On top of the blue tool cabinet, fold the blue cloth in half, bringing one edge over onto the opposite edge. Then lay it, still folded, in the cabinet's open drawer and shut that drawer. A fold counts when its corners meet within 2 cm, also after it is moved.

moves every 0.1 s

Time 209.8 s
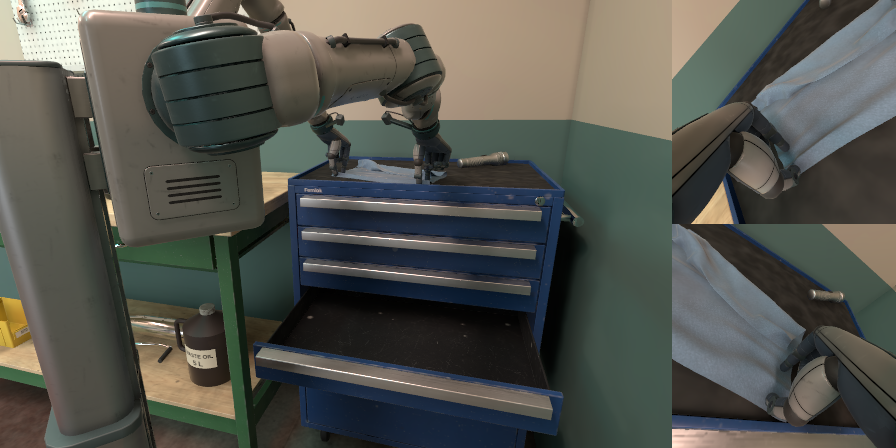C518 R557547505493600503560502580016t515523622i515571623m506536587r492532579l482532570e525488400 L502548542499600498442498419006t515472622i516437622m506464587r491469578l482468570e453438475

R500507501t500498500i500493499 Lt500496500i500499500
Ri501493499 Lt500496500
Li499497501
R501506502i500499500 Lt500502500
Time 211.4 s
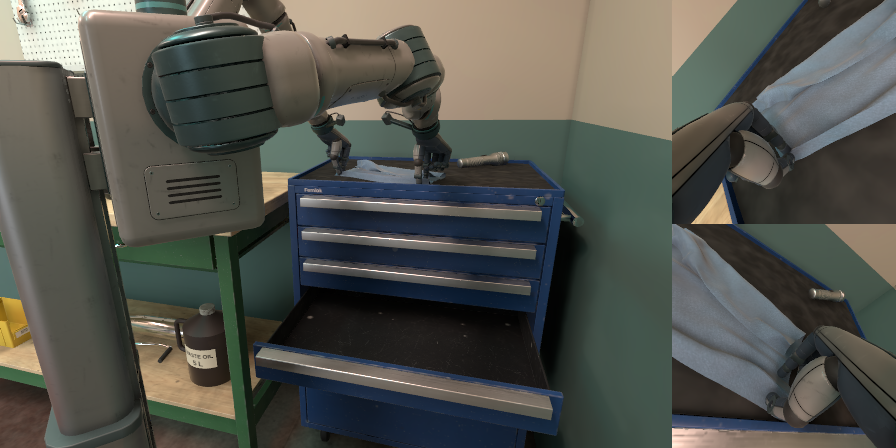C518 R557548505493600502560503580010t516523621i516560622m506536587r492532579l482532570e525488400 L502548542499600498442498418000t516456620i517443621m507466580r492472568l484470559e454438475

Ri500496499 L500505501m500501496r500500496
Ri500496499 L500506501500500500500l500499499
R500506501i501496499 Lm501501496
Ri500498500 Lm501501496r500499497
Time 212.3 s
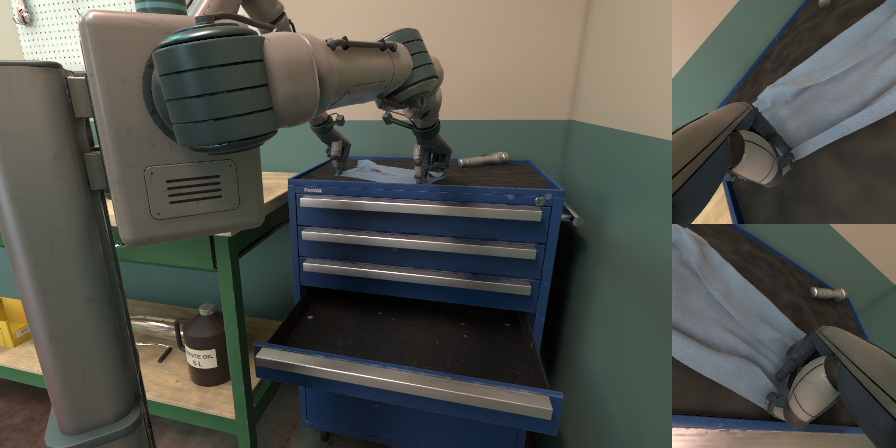C518 R557548505492600502560504580007t516523621i518553620m506536587r492532579l482532570e524489401 L502548542499600499442498419000t516455620i516442621m507466574r492471564l483469557e453438475

L501505501
Ri500497499 Lm500501497
Rt500510499i501491497m500499498r500499498l501500499
R501506502500500501500t502522494i504481491m500498496r500499496l501499496 L500506501
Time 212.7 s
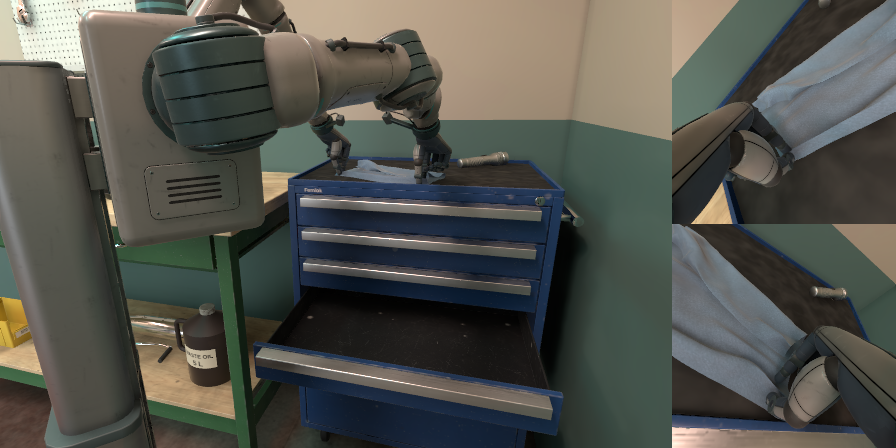C518 R557548505491600501560505580004t515523621i518549619m506536587r492532578l482532570e524489402 L502548542499600498442498419000t516455620i516442621m507467570r492471564l483469556e453438475

Rt503532489i505475485m500498496l502499496
R501506502499500500500t503527490i505479487m500498496r500499496l502499496
Rm500498496r500499496l502499496
Rt503527490i505478486m501498496r500499496l501499496
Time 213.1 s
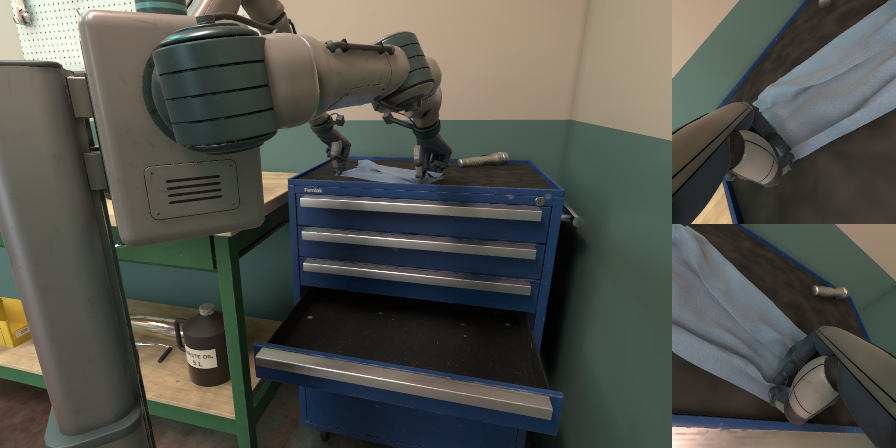C518 R557548505491600500560506580000t516531620i519545617m506534582r492530574l484531565e523490402 L502548542499600499442498419000t516455620i516442621m507467570r492471564l483469556e453438475

Rt503527489m501499496r500499496l501499496
Rt503527489m501499496r500499496l501499496
Rt503528489m500499496r500499496 L501506501
R501506502500499501500m500499496r500499496l500500498
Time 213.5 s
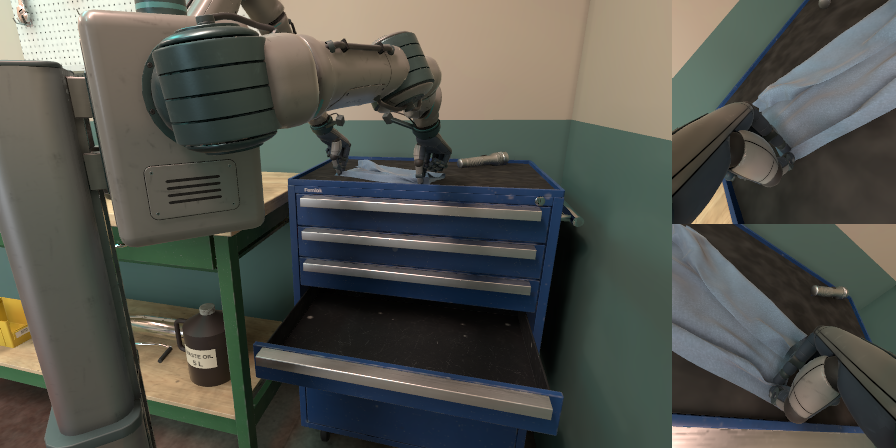C518 R557548505491600500560506580000t516532620i518545618m507532577r492529570l484530560e523490402 L502548542499600499442498419000t516455620i516442621m507467570r492471564l483469556e453438475

Rt503528488m500499496r500499496
R501507501r500499496l500501499
R501507502499500500500m500500497r500500496l500501499
R501506502
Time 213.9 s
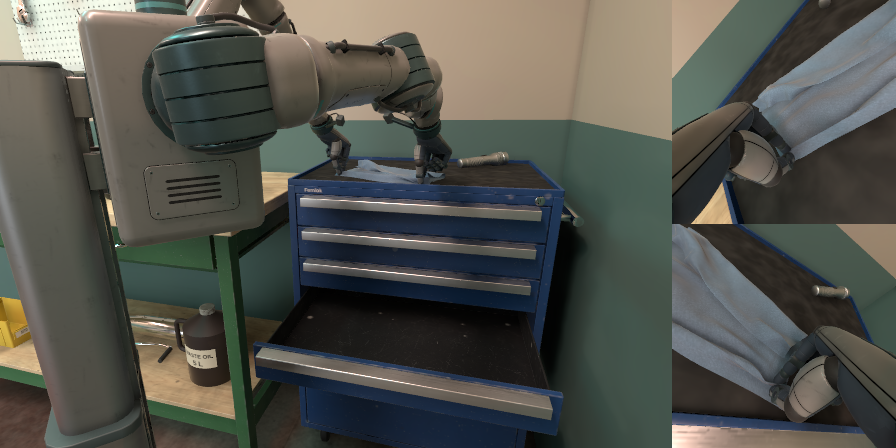C518 R557548505490599500559506580000t515532620i518546618m507531573r492528566l484530558e523490402 L502548542499600499442498418000t516455620i516442621m507467570r492471564l483469556e453438475

Rm500501498l500501499
Rm500501498r500500497
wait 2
L501502501t503479489i505525489m500500501r499500500l500500502
Rr499501499 Lt501491496i502514496m500499507r499500504l500499505
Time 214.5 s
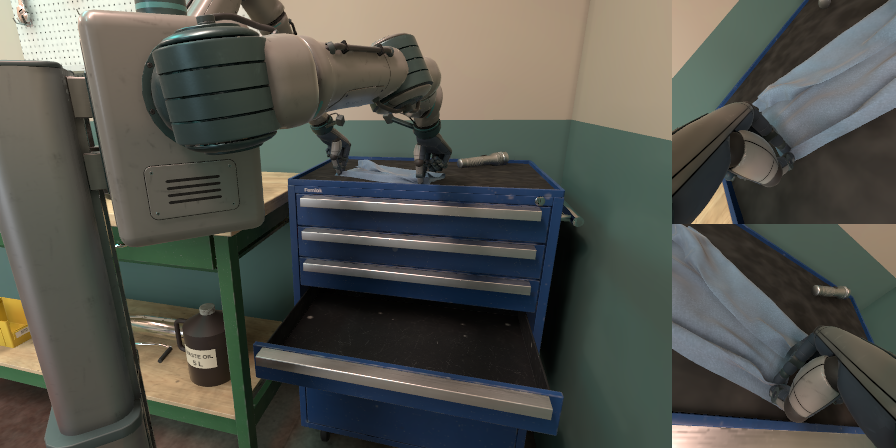C518 R557548505490599499559507580000t515532620i518546618m507532570r492528564l483531556e523490402 L502548541499600498442498419000t516455620i516442621m507467570r492471564l483469556e453438475

L501498501t500516502i500492501m500498512r499499510l500499511
L501493501t500523502i499485501r500499507l500499508
L501488501t499525502i498482502m500499506r500499504
L501488501t499515501i499489501m499498507r500499503l500500502
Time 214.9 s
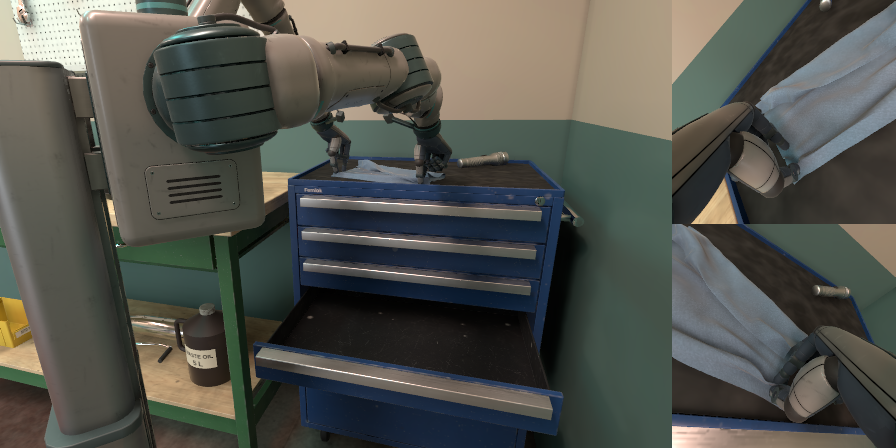C518 R557548505490599499559507580000t515532620i518546618m507532570r492529564l483531556e523490402 L502545541499600498442498419011t515474622i515430623m507465581r492470573l482469565e454437472

L501492501t500505500i500497500l500499502
Lm500499504r499499503l500499502
Lt500499500m500499502r499499503l500499502
Lt500499500l500499502
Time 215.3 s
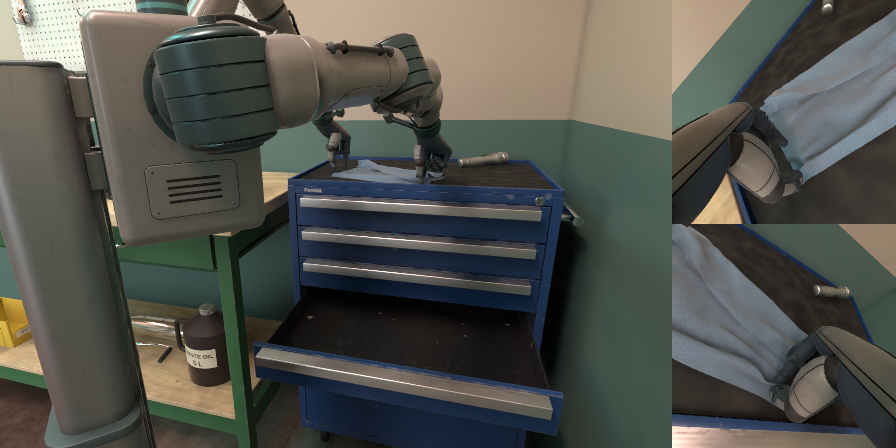C518 R557548505490599499559507580000t515532620i518546618m507532570r492529564l483531556e523490402 L502543541499600498442498418018t515479622i515427623m506464587r491469577l482468568e454436470

hold
Ll500500502
L501502502
L502503502
Ll500500501
Ll500500501
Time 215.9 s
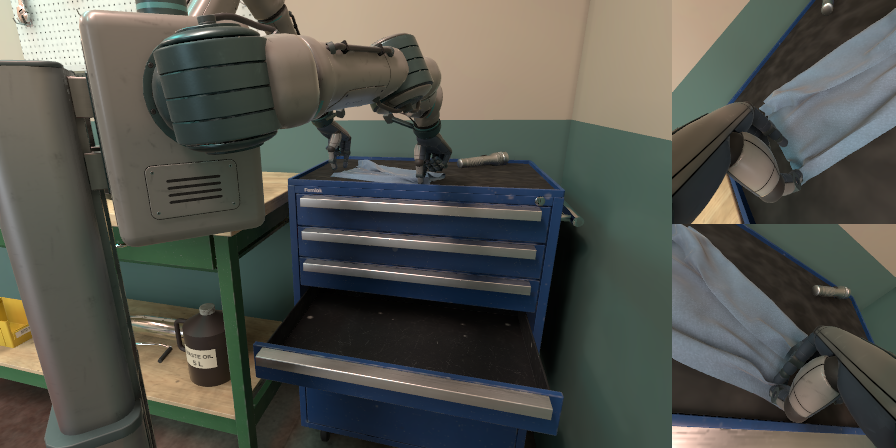C518 R557548505490599499559507580000t515532620i518546618m507532570r492529564l483531556e523490402 L502543542499600498442498419018t515478622i515427623m506463587r491468578l482468570e454436471

hold
Ll500500501
L502503503t500502500i500498500
L503507505
L505510507
L505510507500501500500
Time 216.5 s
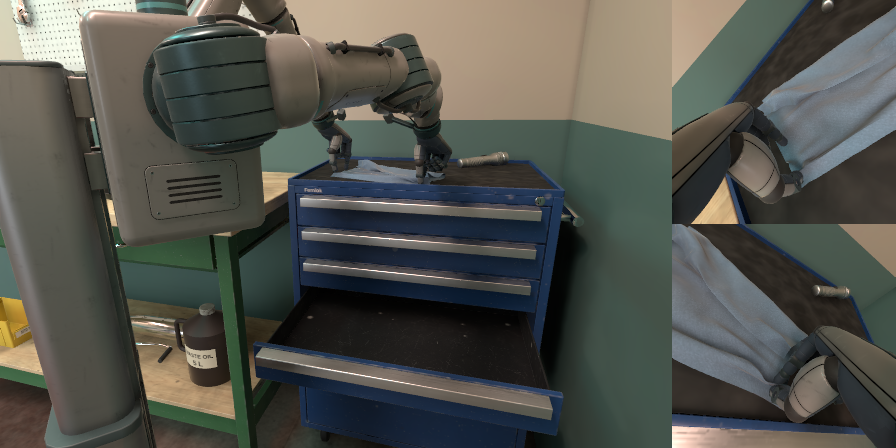C518 R557548505490599499559507580000t515532620i518546618m507532570r492529564l483531556e523490402 L503545543499600498442498419020t515480622i516425623m506463587r491468578l481468570e455438473

L504508506
hold
hold
hold
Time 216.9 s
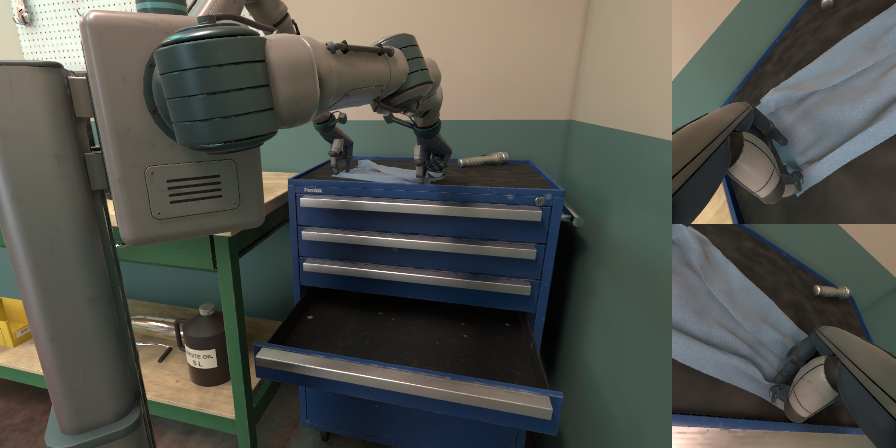C518 R557548505490599499559507580000t515532620i518546618m507532570r492529564l483531556e523490402 L504547544499600498441498419021t515480622i516425623m506463587r491468578l481468570e455439475

hold
hold
L501503501
L501505501
L501505501
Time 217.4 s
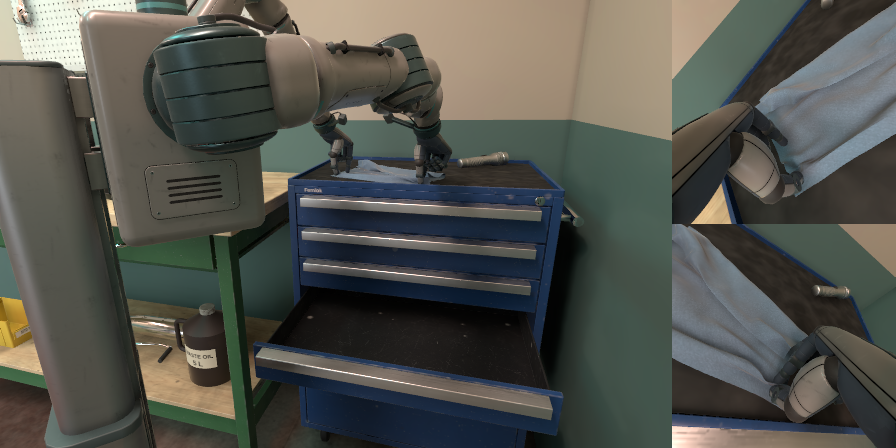C518 R557548505490599499559507580000t515532620i518546618m507532570r492529564l483531556e523490402 L504548545499600498441498419020t515480622i516426623m506463587r491468578l481468570e455439476

L501506500
L501506500500500501500i499498500
hold
hold
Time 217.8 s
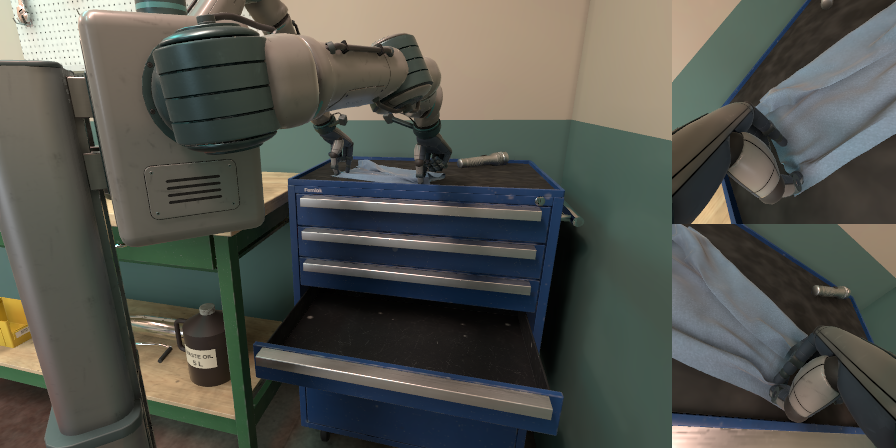C518 R557548505490599499559507580000t515533620i518546618m507532570r492529564l483531556e523490403 L504548544499600499441499419020t515480622i515426623m506463587r491468578l481468570e455439476

L500506501499500500500
Li500497500
hold
hold
Lt500495500i500507500
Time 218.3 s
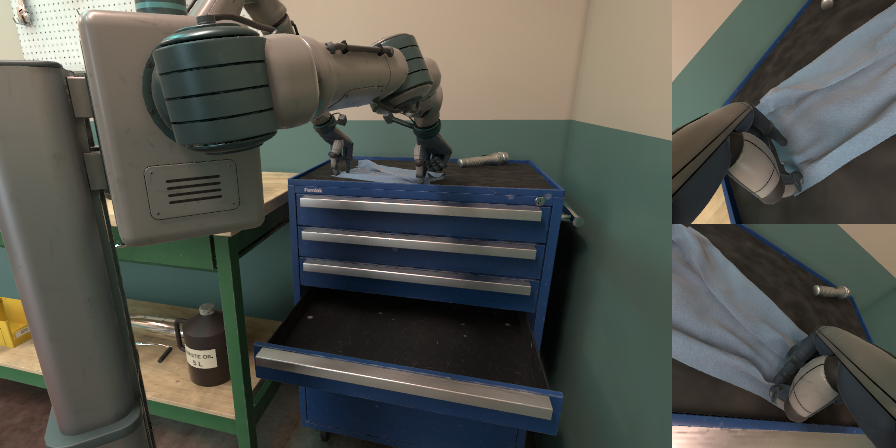C518 R557548505490599499559507580000t515533620i518546618m507532570r492529564l483531556e523490403 L504548544500600499441499419020t515480622i515426623m506463587r491468578l481468570e454439476

hold
Li500508500
Lt500496500i501508499
Lt500496500i501507499
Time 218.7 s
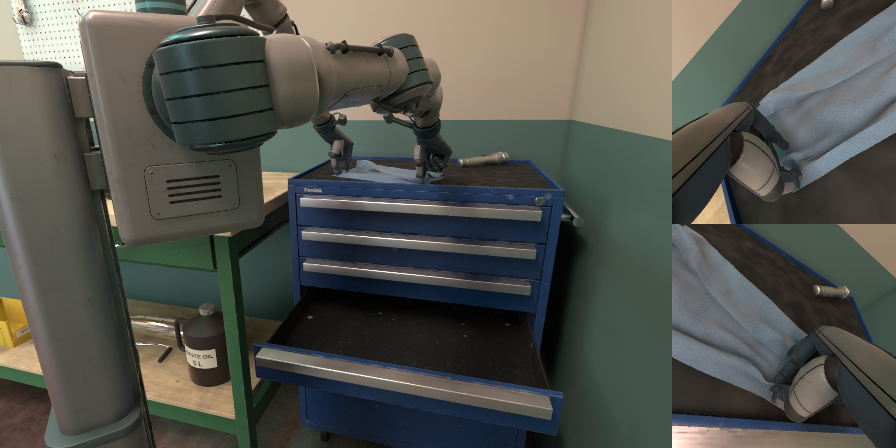C518 R557548505490599499559507580000t515533620i518546618m507532570r492529564l483531556e523490402 L504548545500600499442499419012t515476622i515434623m506463587r491468578l481468570e454439476

hold
L501506501500500500500t500496500i500501500
L501506501t500496500i500499500
Lt500495500
Lt501500500i500501500
